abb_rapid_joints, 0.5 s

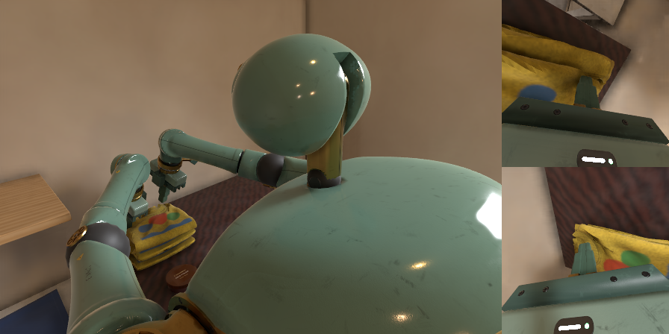R joints 91 6 -57 49 83 -100 -38, 724 -86 100, 42 10 -90, -88 -22 -43, 0. L joints 91 -6 -60 38 71 -99 -13, 719 37 66, 44 6 -90, 89 13 44, 0. Torso joints 273. Base. Camera -72 265 487, 69 -64 -35, -70 -72 -6
T_ROB_R: MoveAbsJ [91.2,6.0,-56.8,49.0,82.6,-100.5,-38.2], vmax, fine, tool0;
T_ROB_R: g_MoveTo 0.0;
T_ROB_L: MoveAbsJ [90.6,-6.1,-59.6,38.3,70.6,-99.3,-13.2], vmax, fine, tool0;
T_ROB_L: g_MoveTo 0.0;
Set_torso [272.6];
Set_base [0.0,0.0,0.0];

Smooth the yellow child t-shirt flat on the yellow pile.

T_ROB_R: MoveAbsJ [91.2,5.9,-56.8,48.9,82.6,-100.5,-38.2], vmax, fine, tool0;
T_ROB_L: MoveAbsJ [89.9,-4.2,-59.2,41.1,71.1,-100.7,-12.4], vmax, fine, tool0;
Set_base [0.1,0.0,0.0];
